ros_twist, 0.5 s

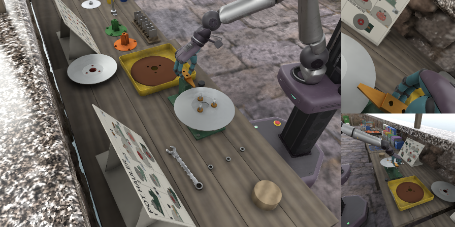R 643 -27 931, -1 1 -100, 97 24 -1, 22, tips 15 28 124, 23 65 125, 6 65 124, -10 43 56, -22 42 51. Base. Camera 916 858 1674, -16 -66 -73, -98 22 1

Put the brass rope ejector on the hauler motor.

twist: {linear: {x: -0.001, y: 0.002, z: -0.024}, angular: {x: 0.02, y: 0.00, z: 0.00}}
gripper: {position: 0.007}
thumb: {thumb_x: 0.000, thumb_y: 0.000, thumb_z: 0.000}
index: {index_x: 0.000, index_y: 0.000, index_z: 0.000}
middle: {middle_x: 0.000, middle_y: 0.000, middle_z: 0.000}
ring: {ring_x: 0.000, ring_y: 0.000, ring_z: 0.000}
little: {little_x: 0.000, little_y: 0.000, little_z: 0.000}
cmd_vel: {linear: {x: 0.000, y: 0.000}, angular: {z: 0.000}}
